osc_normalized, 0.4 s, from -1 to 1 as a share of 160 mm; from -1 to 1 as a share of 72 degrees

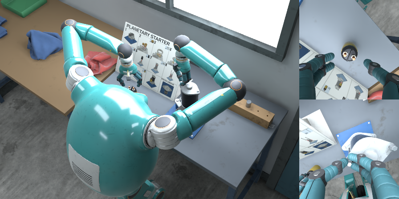R 396 -58 236, 0 0 -100, -31 -95 0, 1, tips 0 -10 145, 12 5 145, -12 10 146. L 308 210 121, 1 0 -100, -65 76 0, 62, tips 0 40 146, 12 -39 147, -12 -39 147. Base. Camera -500 -706 1465, 45 44 -78, 63 -77 -8

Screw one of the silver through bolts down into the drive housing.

[-0.015, -0.018, -0.002, -0.001, 0.001, -0.517, 1.00, 0.000, -0.007, 0.002, 0.000, -0.007, 0.001, 0.000, 0.000, 0.000, 0.000, 0.000, 0.000, 0.000, 0.000, 0.000, 0.01, 0.000, 0.000, 0.000, 0.000, 0.000, 0.000, 0.000, 0.000, 0.000, 0.000, 0.000, 0.000]
